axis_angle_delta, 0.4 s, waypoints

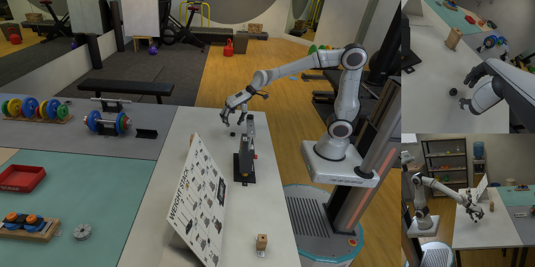R 608 -59 77, 3 1 -100, 97 26 3, 46, tips 22 33 176, 34 100 178, 9 100 178, -14 57 94, -30 55 85. Base. Camera 690 1161 807, 7 -83 -56, -99 -10 3

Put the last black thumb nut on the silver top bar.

position: -0.3 2.5 -3.6; rotation: 0.06 0.10 0.99 0.5; gripper: 4.6; thumb: 0.0 0.0 0.0; index: 0.0 0.0 0.0; middle: 0.0 0.0 -0.1; ring: 0.0 0.0 -0.1; little: 0.0 0.0 0.0
base: 0.0 0.0 0.0
